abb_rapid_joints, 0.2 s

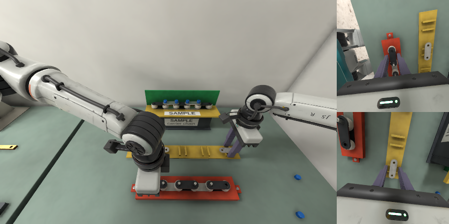R joints 91 46 -100 104 -92 80 -38, 453 -211 26, 0 0 -100, 100 10 0, 39. L joints 103 24 -107 130 92 -73 19, 286 65 51, 0 0 -100, 100 10 0, 31. Torso joints 313. Base. Camera 153 9 488, 73 8 -68, 11 -99 0
T_ROB_R: MoveAbsJ [90.6,46.2,-100.3,103.9,-92.0,80.3,-37.8], vmax, fine, tool0;
T_ROB_R: g_MoveTo 39.2;
T_ROB_L: MoveAbsJ [102.9,23.9,-107.5,129.7,91.5,-73.1,19.4], vmax, fine, tool0;
T_ROB_L: g_MoveTo 31.0;
Set_torso [312.7];
Set_base [0.0,0.0,0.0];

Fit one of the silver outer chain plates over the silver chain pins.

T_ROB_R: g_MoveTo 9.9;
Set_base [0.1,0.0,0.0];
